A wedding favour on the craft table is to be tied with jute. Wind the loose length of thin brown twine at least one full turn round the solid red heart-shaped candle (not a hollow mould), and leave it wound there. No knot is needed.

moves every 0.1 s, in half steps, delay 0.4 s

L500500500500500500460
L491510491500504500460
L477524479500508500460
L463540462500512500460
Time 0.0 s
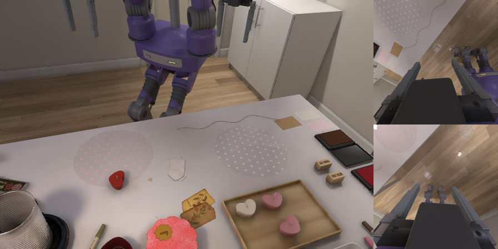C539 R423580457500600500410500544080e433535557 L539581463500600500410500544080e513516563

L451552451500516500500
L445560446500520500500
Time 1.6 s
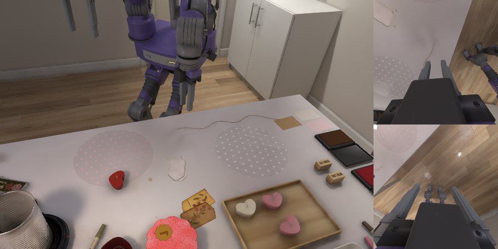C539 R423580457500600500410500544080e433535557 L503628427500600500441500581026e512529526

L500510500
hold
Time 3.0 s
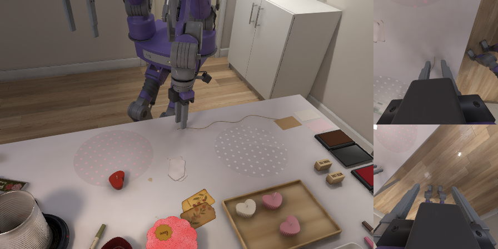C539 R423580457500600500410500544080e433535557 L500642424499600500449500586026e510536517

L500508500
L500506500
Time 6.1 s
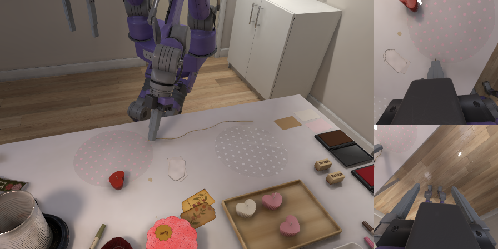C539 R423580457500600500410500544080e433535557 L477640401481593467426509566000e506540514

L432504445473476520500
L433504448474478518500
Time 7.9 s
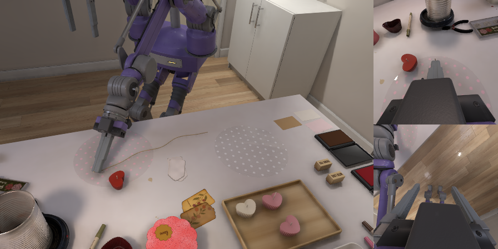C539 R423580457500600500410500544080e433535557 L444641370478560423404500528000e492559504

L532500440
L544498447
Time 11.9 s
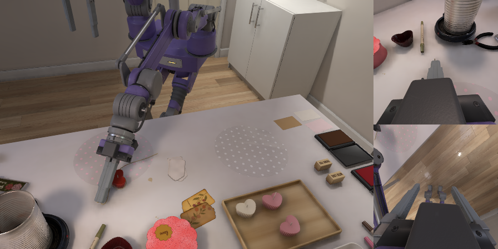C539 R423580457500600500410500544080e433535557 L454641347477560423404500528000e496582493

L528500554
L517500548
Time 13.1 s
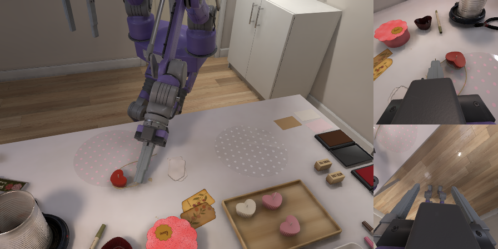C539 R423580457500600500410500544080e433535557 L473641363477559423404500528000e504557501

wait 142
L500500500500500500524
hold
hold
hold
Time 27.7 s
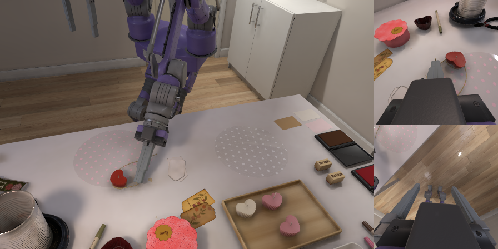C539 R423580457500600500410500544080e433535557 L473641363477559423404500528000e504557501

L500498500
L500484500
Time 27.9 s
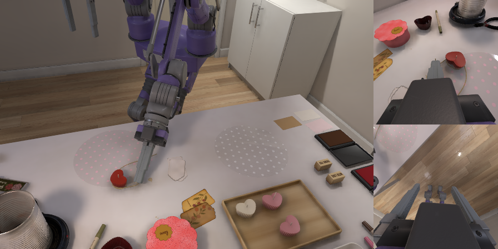C539 R423580457500600500410500544080e433535557 L473641363477559423404500528007e504557501

L501466503
L506446510508500498500
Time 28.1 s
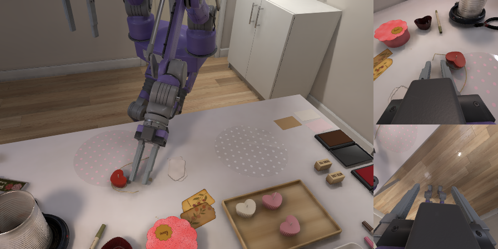C539 R423580457500600500410500544080e433535557 L473641363477559423404500528024e504557501

L511432517516500495500
L517422527524500493500
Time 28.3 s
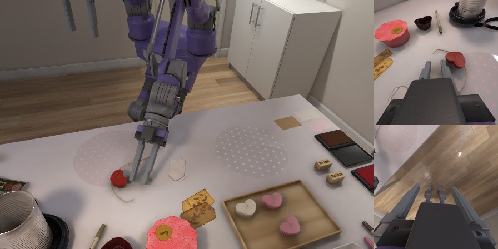C539 R423580457500600500410500544080e433535557 L473641363477560423404500528024e504557501

L523416537530500491500
L531416548530500491500
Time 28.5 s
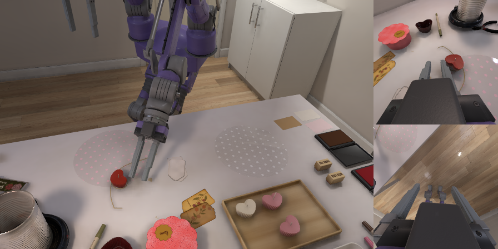C539 R423580457500600500410500544080e433535557 L473636363477560423404500528024e504555502

L534422555530502491500
L532438551527502492500
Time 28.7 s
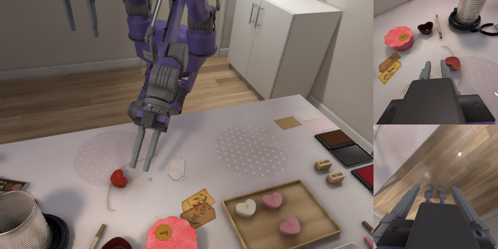C539 R423580457500600500410500544080e433535557 L475628365479566428404500528024e505551505

L526454541522500493500
L515474524514500496500
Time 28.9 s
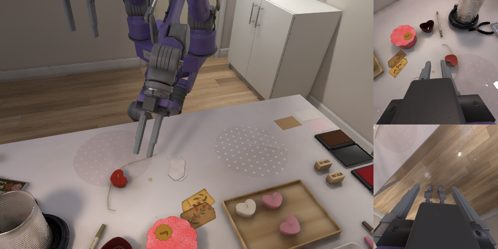C539 R423580457500600500410500544080e433535557 L478619370481575436404500528024e506547508

L505492507
hold
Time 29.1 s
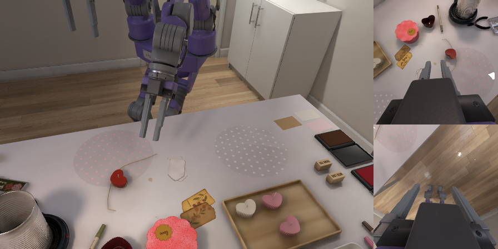C539 R423580457500600500410500544080e433535557 L481611376483582445404500529024e507543511

hold
L500500500
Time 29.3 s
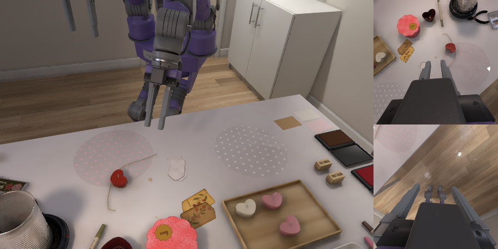C539 R423580457500600500410500544080e433535557 L484607380485586451404500529024e508541513

hold
hold
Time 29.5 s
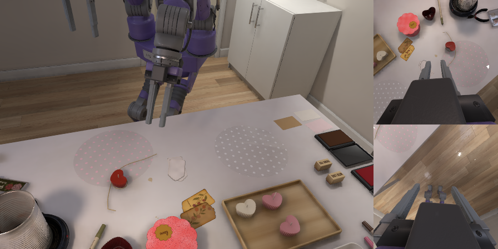C539 R423580457500600500410500544080e433535557 L484606380485587452404500529024e508541513

hold
hold
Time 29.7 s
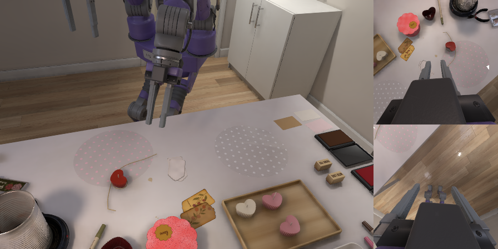C539 R423580457500600500410500544080e433535557 L484606380485587452404500529024e508541513

hold
hold
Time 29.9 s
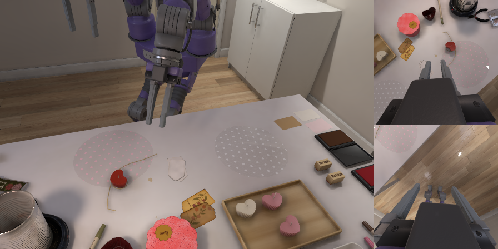C539 R423580457500600500410500544080e433535557 L484606380485587452404500529024e508541513

hold
hold
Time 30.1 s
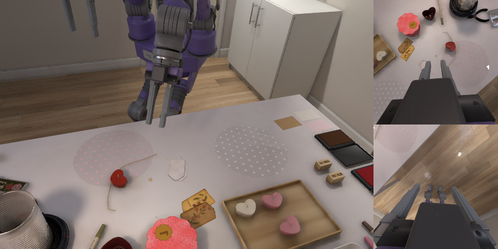C539 R423580457500600500410500544080e433535557 L484606380485587452404500529024e508541513

hold
hold
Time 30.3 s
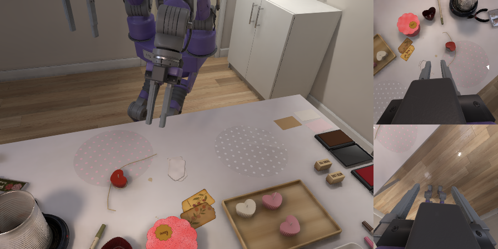C539 R423580457500600500410500544080e433535557 L484606380485587452404500529024e508541513

done
